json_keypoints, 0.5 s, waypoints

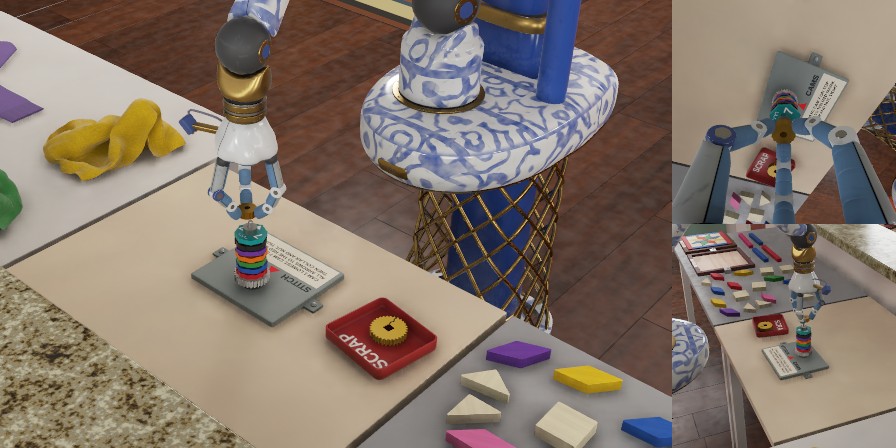R 525 5 151, 1 0 -100, -98 17 -1, 22, tips 0 -20 146, 17 9 146, -16 9 146. Base. Camera 1387 925 980, -62 -54 -56, -66 75 2
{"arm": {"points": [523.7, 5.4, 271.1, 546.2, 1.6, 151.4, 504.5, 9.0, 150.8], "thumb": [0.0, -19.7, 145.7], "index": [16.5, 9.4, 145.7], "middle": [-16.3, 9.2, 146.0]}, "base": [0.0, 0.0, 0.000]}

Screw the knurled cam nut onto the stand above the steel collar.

{"arm": {"points": [521.7, 9.4, 265.4, 536.0, 7.6, 145.5, 509.0, 11.6, 145.4], "thumb": [0.0, -5.7, 139.3], "index": [-1.3, -0.9, 135.5], "middle": [2.7, -1.4, 135.5]}, "base": [-0.1, 0.0, 0.000]}
